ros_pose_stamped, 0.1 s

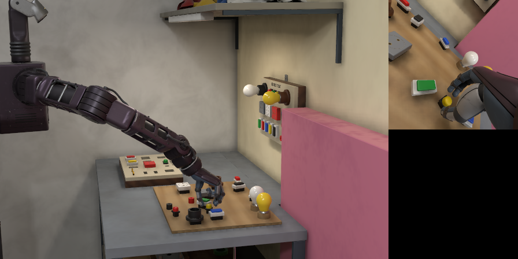R 526 -446 44, 0 0 -100, 98 -21 0, 27, tips 12 19 105, 20 59 105, 5 58 105, -8 34 55, -18 33 50. Base. Camera -125 -1904 564, 38 91 -18, 92 -39 -2
pose: {position: {x: 0.5262, y: -0.4462, z: 0.0443}, orientation: {x: 0.777, y: 0.630, z: 0.001, w: 0.000}}
gripper: {position: 0.0272}
thumb: {thumb_x: 0.0123, thumb_y: 0.0187, thumb_z: 0.1045}
index: {index_x: 0.0197, index_y: 0.0588, index_z: 0.1054}
middle: {middle_x: 0.0055, middle_y: 0.0583, middle_z: 0.1052}
ring: {ring_x: -0.0080, ring_y: 0.0336, ring_z: 0.0552}
little: {little_x: -0.0178, little_y: 0.0329, little_z: 0.0504}
base: {forward: 0.0000, left: 0.0000, turn_left: 0.000}

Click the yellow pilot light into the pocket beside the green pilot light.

pose: {position: {x: 0.5261, y: -0.4460, z: 0.0379}, orientation: {x: 0.777, y: 0.630, z: 0.002, w: 0.001}}
gripper: {position: 0.0192}
thumb: {thumb_x: 0.0123, thumb_y: 0.0227, thumb_z: 0.1045}
index: {index_x: 0.0197, index_y: 0.0538, index_z: 0.1054}
middle: {middle_x: 0.0055, middle_y: 0.0533, middle_z: 0.1052}
ring: {ring_x: -0.0080, ring_y: 0.0335, ring_z: 0.0551}
little: {little_x: -0.0174, little_y: 0.0331, little_z: 0.0506}
base: {forward: 0.0002, left: 0.0001, turn_left: 0.000}
